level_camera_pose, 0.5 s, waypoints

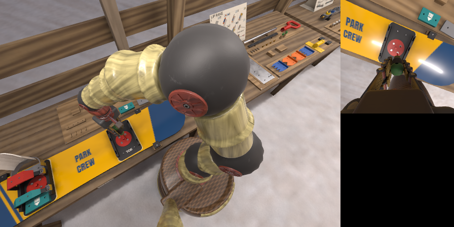R -265 657 264, -1 100 0, 56 0 83, 31. Base. Camera 867, 0 88 48, 100 0 0
R434664316499600500556500583031 B500500500

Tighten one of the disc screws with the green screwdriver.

R434664316499600500454500589022
